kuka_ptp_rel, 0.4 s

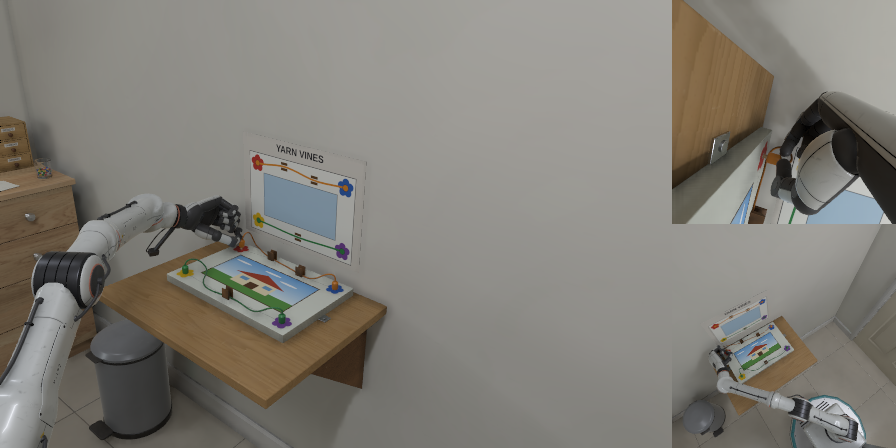R joints -37 51 49 -88 57 1, 866 341 53, 55 -70 -45, 80 60 5, 0, tips 23 51 154, 26 78 157, 9 62 102, -14 57 91, -30 56 82. Torso joints 237. Base. Camera -66 -666 690, 75 54 -39, 60 -80 4

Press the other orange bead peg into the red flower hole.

PTP_REL {A1 0.07, A2 0.06, A3 0.27, A4 -0.21, A5 -0.20, A6 0.46}
SET_middle({middle_x 0.1, middle_y 0.2, middle_z -1.1})
SET_ring({ring_x 0.0, ring_y 0.0, ring_z -1.2})
